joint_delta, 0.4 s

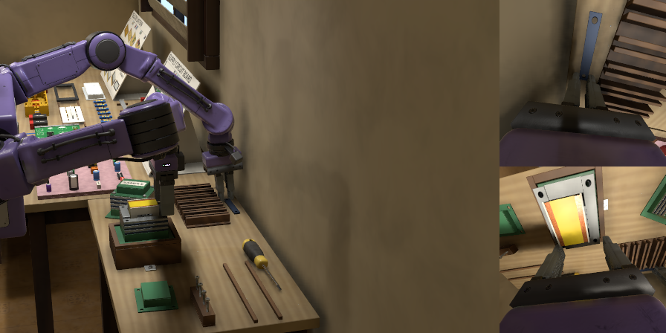R joints 107 16 74 100 -49 -91 109, 430 20 887, 1 0 -100, 2 100 0, 72. L joints 114 8 8 64 0 -53 109, 643 271 784, 10 -1 -100, -100 -1 -10, 15. Torso joints 676. Base. Camera 120 -1618 1591, 28 90 -35, 96 -29 2

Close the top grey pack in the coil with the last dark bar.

R512500505494520489497500 L519496500510500484498485 B500500500
